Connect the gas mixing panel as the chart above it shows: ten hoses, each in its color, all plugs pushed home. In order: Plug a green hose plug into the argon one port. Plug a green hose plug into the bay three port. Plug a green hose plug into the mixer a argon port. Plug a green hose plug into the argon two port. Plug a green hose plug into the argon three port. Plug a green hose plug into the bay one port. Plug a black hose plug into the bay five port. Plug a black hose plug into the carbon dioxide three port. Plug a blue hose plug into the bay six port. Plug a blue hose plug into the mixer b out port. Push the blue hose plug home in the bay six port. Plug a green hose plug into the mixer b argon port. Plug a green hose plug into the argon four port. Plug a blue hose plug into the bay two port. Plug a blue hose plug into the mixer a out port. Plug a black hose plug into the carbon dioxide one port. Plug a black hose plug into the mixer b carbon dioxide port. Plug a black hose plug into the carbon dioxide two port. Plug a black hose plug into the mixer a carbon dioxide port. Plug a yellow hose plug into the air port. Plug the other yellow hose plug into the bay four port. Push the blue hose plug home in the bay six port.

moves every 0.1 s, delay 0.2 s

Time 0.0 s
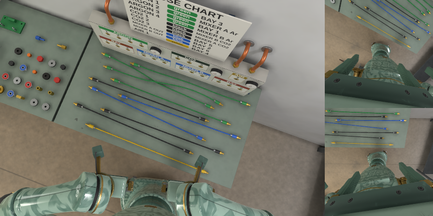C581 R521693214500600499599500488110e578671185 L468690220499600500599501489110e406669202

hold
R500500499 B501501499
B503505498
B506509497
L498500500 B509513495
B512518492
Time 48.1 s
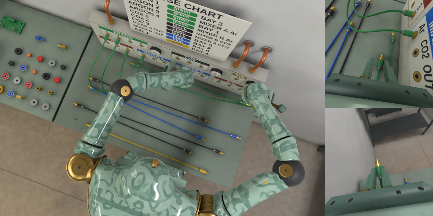C581 R622762280560577477465500406015e603699224 L496803330439576522535500594027e465733297

L498510505501503499500
L497520509501506499500
L498521507
L499517502500502500500
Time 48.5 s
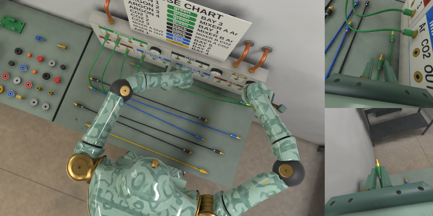C581 R622762279560577478465500406015e603699224 L496805331440577524537500593027e464734298

L500511500
L500506500
L500502500
hold
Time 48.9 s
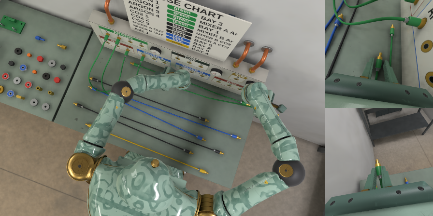C581 R622762279560577477465500406015e603699224 L495813332441577526541500591027e464740297

hold
L500500499500500500472
hold
hold
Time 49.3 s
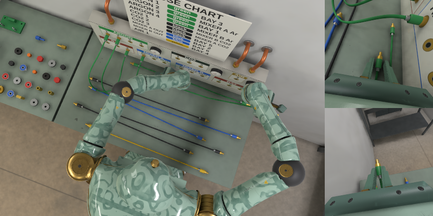C581 R622762280560577478465500406015e603699224 L495814333442577527541499591027e464740297

hold
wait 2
R496505495500499500500 L498487495e492492504
R493510491500497500500 L496474490500502500500
R490508492500493500500 L492466490500506500500
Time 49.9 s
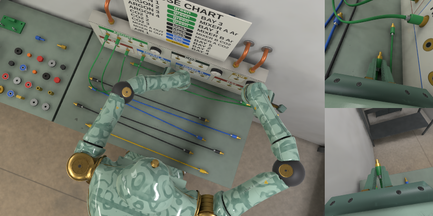C581 R621762279560577478465500406015e603699224 L495813332441577526541500591014e464740297

R487504495500488500500 L488463492500510500500
R485501496500484500500 L485462493499513500500
R484500497500482501500 L484461494499515501500
R482499498500482501500 L484463495500516500500
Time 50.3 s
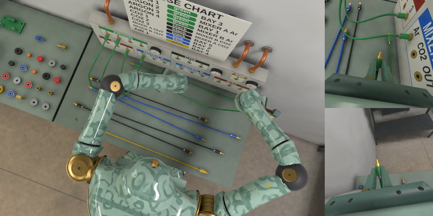C581 R617766277563576486479500402015e605699221 L492799329446577534552499586014e456729301

R479498500500482500500 L485465495500516499500
R473496503500482500500 L485469496500516498500e466478499
R468495506500483500500 L487472497501516497500
R462494509500483500500 L488477497501515495500
